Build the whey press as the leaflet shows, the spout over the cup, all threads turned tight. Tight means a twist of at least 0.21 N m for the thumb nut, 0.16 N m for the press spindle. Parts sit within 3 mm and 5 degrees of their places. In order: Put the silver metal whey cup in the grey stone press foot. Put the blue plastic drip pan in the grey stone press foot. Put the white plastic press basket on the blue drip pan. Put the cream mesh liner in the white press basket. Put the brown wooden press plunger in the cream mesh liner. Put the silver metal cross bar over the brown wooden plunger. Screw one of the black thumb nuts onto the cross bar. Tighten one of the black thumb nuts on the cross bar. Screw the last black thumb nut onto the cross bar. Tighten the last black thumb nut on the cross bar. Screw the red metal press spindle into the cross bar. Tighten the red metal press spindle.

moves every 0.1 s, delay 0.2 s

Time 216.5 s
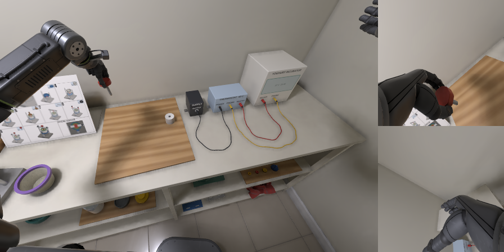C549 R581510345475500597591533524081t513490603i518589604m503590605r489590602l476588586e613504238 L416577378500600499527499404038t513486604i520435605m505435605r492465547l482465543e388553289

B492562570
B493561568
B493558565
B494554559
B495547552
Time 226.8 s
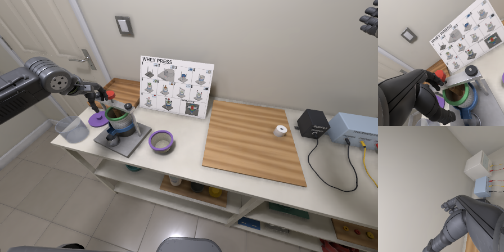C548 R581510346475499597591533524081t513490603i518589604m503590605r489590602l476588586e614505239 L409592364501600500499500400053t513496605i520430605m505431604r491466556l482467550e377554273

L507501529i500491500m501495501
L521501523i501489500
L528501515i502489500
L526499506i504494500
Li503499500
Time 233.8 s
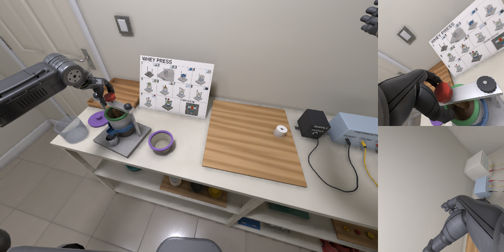C548 R581510346475500597591533524081t513490603i518589604m503590605r489590602l476588586e614505238 L413595375500600500500500400050t513488605i520425605m505426605r491466554l482467549e382555282

Lt499511501i500502500m501500501r500500502l500500501
Lt499513501m501498501r500500502
Lt500501500i500501500m501500501l500500502
Lt501486498i500506500m500506499r500499499l500499500
Lt502474495i499510499m500511498r500500497l501500498
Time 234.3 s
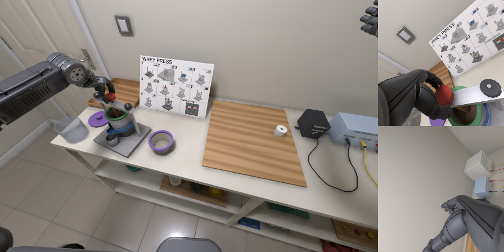C548 R581510346475500597591533524081t513490603i518589604m503590605r489590602l476588586e613505238 L413595377500600500500500400048t512490605i520430605m505430605r491466555l482467549e383555284

Lt500501500i500501500m500502500r500500501l500500501
Lt500495499i500503499m500503499r500500501l500500501
Lt500487497i499507499m500507498r500500499l500499500
Lt501477494i499512498m500511497l501500498
Li499511499l501500498
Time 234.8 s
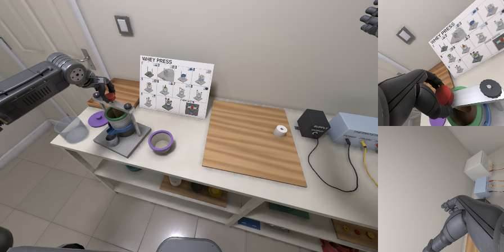C548 R581510346475500597591533524081t513490603i518589604m503590605r489590602l476588586e613505238 L413595377500600500500500400039t513484604i520433605m505433605r492466555l482467550e384555284

L500499498500501500500m500511498r500500498l501500498
L500499499500509500500r500500498l500500498
L500499499500517500500i499511498r500500498
L501499499500524500500t501478494r500500498l500500498
L501499499500527500500
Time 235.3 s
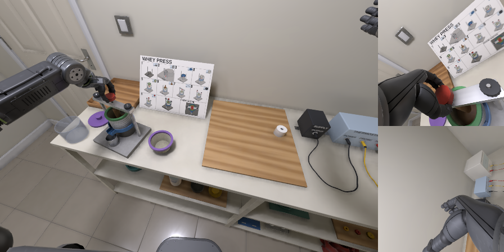C548 R581510346475500597591533524081t513490603i518589604m503590605r489590602l476588586e613505238 L413595377500600500493500400037t514483604i520434605m505433605r492466551l482467546e383555284

L501499498501529500500r500500498l500499498
L501498498501530500500
L501498498501530500500t498478494r500499498
L502498498500530500500
L502498498500530500500t495479494l500499499
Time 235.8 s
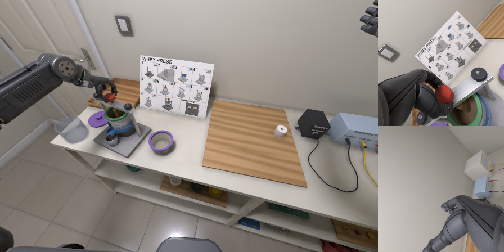C549 R581510346475500597591533524081t513490603i518589604m503590605r489590602l476588586e614505238 L413595377500600500456500410037t517483604i519433605m505434605r492466549l482466544e384556284

L502498498500529499500
L501499499500523500500
L501499499500516500500t493479494r500499499
L501499499500511500500
L500498498500509500500t491479494
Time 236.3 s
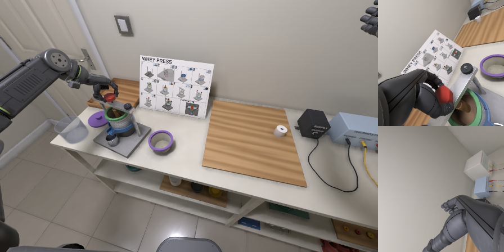C548 R581510346475500597591533524081t513490603i518589604m503590605r489590602l476588586e613505238 L413595377500600500429500430036t518483604i520435605m504434605r492465547l482465543e388558289

L499499499500508500500
L499499499500507500500t490479493i500509499r499499500
L499499500500507500500
L499499500500506500500e505496506
L499499500500505500500t489479493i499507499m501511497
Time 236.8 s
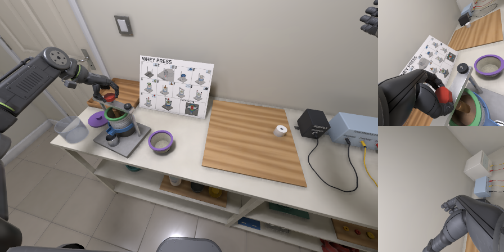C548 R581510346475500597591533524081t513490603i518589604m503590605r489590602l476588586e613505238 L414595377500600500422500437035t517482604i520436605m504434605r491464547l482465543e389558291

hold
hold
Lt488479493
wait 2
L499499500501499501500t494489498i500504500m501506499
L499499501501498501500t501500500i500501500m500501500
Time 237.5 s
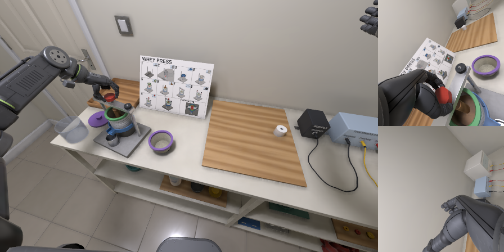C548 R581510346475500597591533524081t513490603i518589604m503590605r489590602l476588586e613505239 L414595377501600499420500440035t516482604i520436605m504433605r491464547l482465543e390557292

Lt501501500i500499500m500499500
L499497500500497500500t500501500i500498500m500498500
L499489499t499501500i500497500m500497500
L498481496500496500500t499501500i500497500m500497500
L496478484502491499500t498510500i499492500m500492500r500502502l500501502
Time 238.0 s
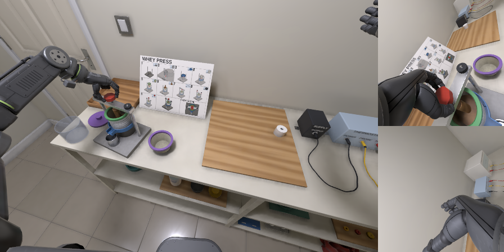C548 R581510346475500597591533524081t513490603i518589604m503590605r489590602l476588586e613505238 L413594377500600500421500438041t517486605i521433605m505431605r491464547l482465543e389557291

L492481469504485498500t497510500m500494500r501503503l501502503
L488489452506480496500t497508500i499496500m501497500r500500504l501502504
L485498440506477495500m501501500r500500503
L486509438506476495500r500500502
L488519443506476495500t499500500m500501500r500500502l500500501
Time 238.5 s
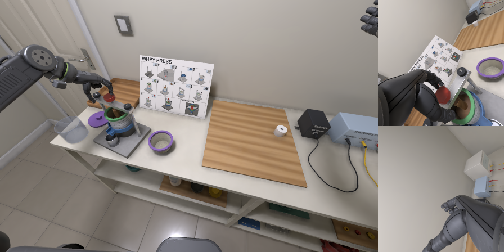C548 R581510346475500597591533524081t513490603i518589604m503590605r489590602l476588586e613505238 L410588365502600506435506424057t514495605i520426605m505425605r491465551l482467547e378555274

L492533456506476495500r500500502l500500501
L495545469506476495500l500500501
L499553482506477495500r500500502l500500501
L501556491506479495500l500500501
L503550499505485496500r500500502l500500501
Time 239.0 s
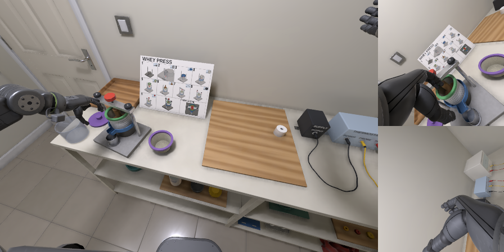C548 R581510346475500597591533524081t513490603i518589604m503590605r489590602l476588586e613505239 L406599351504599515461515409056t513495605i520427605m505426605r492466553l482467548e371552255

L505541504l501500501
L504527508
L504517508
L502508506500499500500l500500501
hold
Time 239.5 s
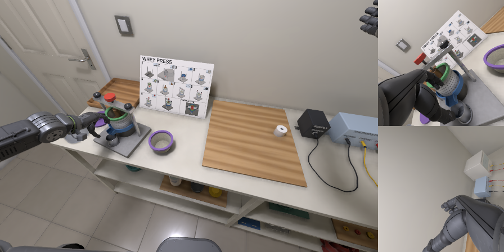C548 R581510346475500597591533524081t513490603i518589604m503590605r489590602l476588586e613505239 L407617352505598520477521405056t513495605i520427605m505426605r492466555l482467550e371556256

L501500501
hold
hold
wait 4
L501499499
hold
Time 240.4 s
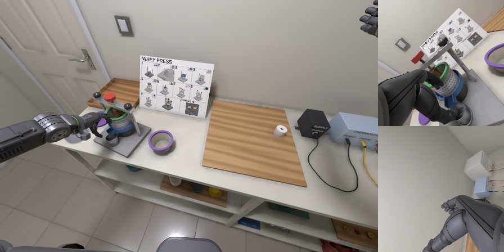C548 R581510346475500597591533524081t513490603i518589604m503590605r489590602l476588586e613505239 L408618353505598520478521405056t513495605i520427605m505426605r492466556l482467550e371557257

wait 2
L501500500
L501500502
L501499503
L501499504
hold
L502499502
hold
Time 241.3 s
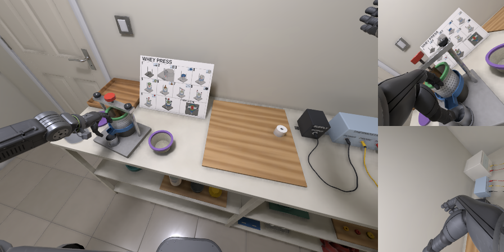C548 R581510346475500597591533524081t513490603i518589604m503590605r489590602l476588586e613505239 L408618354505598520478521405056t513495605i520427605m505427605r492466556l482467550e372557258

L501499501
Lm500499500
hold
hold
L500499498m500498500
L500498497
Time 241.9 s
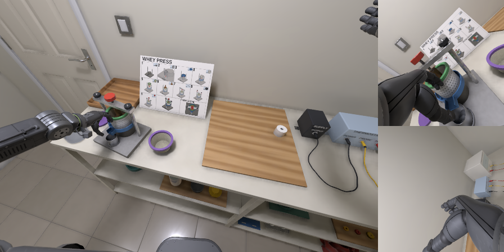C548 R581510346475500597591533524081t513490603i518589604m503590605r489590602l476588586e613505239 L408618355505598520478521405056t513495605i520427605m505427605r492466556l482467550e372558259

L500495496502500500500
L500491496503500499500
L500488498504500499500m500501500
L501488500504500499500
L502491505504500499500
L503494511504500499500
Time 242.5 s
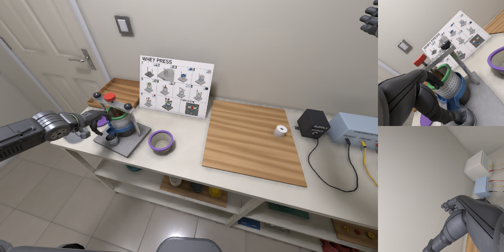C548 R581510346475500597591533524081t513490603i518589604m503590605r489590602l476588586e613505239 L408615355505597524478524405056t513495605i520427605m505426605r492466556l482467550e371557257

L504498516
L505500518
L505502516e505504516
L504503511
L502506506
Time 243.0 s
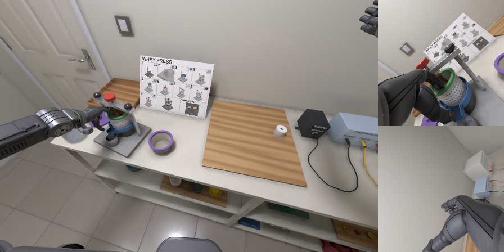C548 R581510346475500597591533524081t513490603i518589604m503590605r489590602l476588586e613505238 L410614360506596527478527406056t513495605i520427605m505427605r492466556l482467550e373558261

L501509502
L501510500
L500511499
L500508499
hold
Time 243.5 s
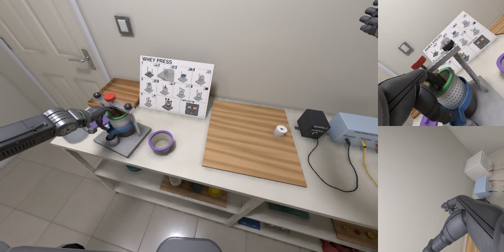C548 R581510346475500597591533524081t513490603i518589604m503590605r489590602l476588586e613505239 L410617362506596527478528406056t513495605i520427605m505427605r492466556l482467550e373560263

hold
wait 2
L500500497
L500500496
L499499495
L499499495
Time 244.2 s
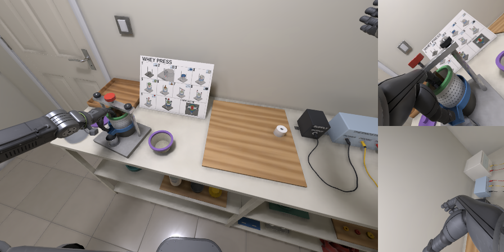C548 R581510346475500597591533524081t513490603i518589604m503590605r489590602l476588586e613505238 L410619362506596527478528406056t513495605i520427605m505427605r492466556l482467550e373560263

L499499495
hold
L500499497
hold
hold
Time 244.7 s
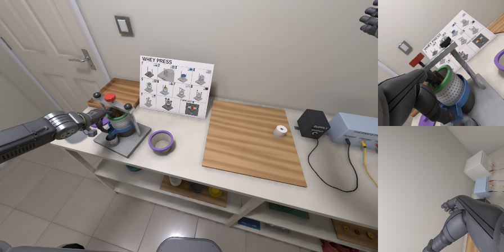C548 R581510346475500597591533524081t513490603i518589604m503590605r489590602l476588586e613505238 L410619361506596527479528406056t513495605i520427605m505426605r492466556l482467550e373560262

hold
L501499500
L501499501
L501495502
L501491501
L501487500
L501485497
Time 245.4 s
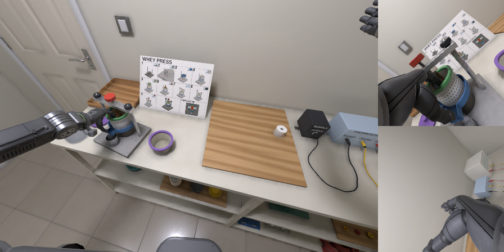C548 R581510346475500597591533524081t513490603i518589604m503590605r489590602l476588586e613505238 L410618361506596527479528406056t513495605i520427605m505427605r492466556l482467550e373559262

L499486493
L497488487
L494489479
L490490472t500503500i500497500m500497500
L480490466t500508500i500491500m500491500
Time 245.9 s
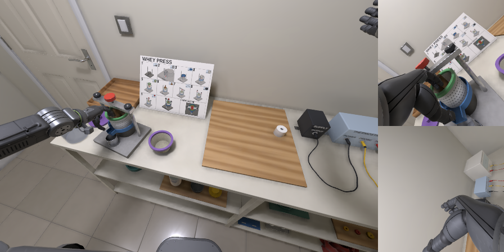C548 R581510346475500597591533524081t513490603i518589604m503590605r489590602l476588586e613505238 L409613358506596527478528406056t513495605i520427605m505427605r492466556l482467550e372557259

L470490464t500513499i500489500m500486500
L457489466t500513499i500487499m500487500
L447489470
L439489476i500496499
L435490481
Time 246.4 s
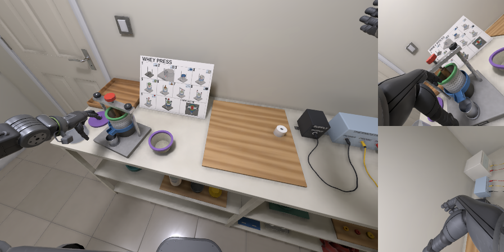C548 R581510346475500597591533524081t513490603i518589604m503590605r489590602l476588586e613505239 L399610347506596527478528406081t513509604i520413605m505412606r492466556l482467550e370551248

L438491487
L444492491
L456494493
L468495495
L481497496
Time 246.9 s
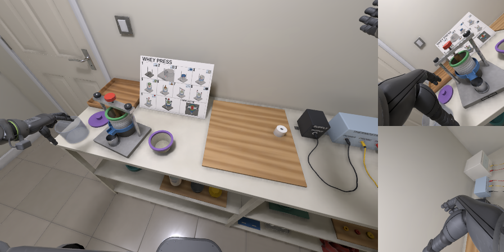C548 R581510346475500597591533524081t513490603i518589604m503590605r489590602l476588586e614505239 L374606340507596527479527406081t513511603i520411604m505411605r492466556l482467550e369546238

L491498498
hold
hold
hold
hold
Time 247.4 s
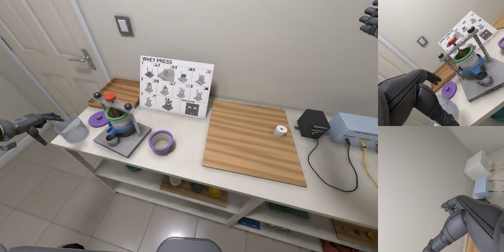C548 R581510346475500597591533524081t513490603i518589604m503590605r489590602l476588586e614505239 L369606340507596527478528406081t513511603i520411604m505411605r492466556l482467550e369547237

hold
hold
hold
hold
hold
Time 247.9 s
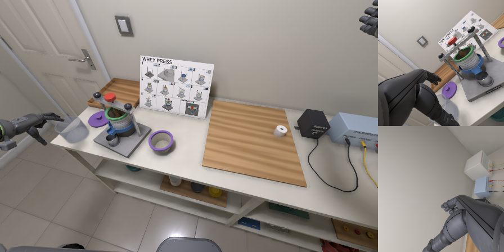C548 R581510346475500597591533524081t513490603i518589604m503590605r489590602l476588586e614505239 L369606340506596527478528406081t513511603i520411604m505411605r492466556l482467550e369547237

hold
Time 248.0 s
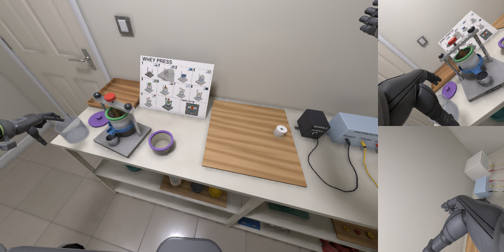C548 R581510346475500597591533524081t513490603i518589604m503590605r489590602l476588586e614505239 L369606340506596527478528406081t513511603i520411604m505411605r492466556l482467550e369547237

hold
hold
hold
hold
hold
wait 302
done
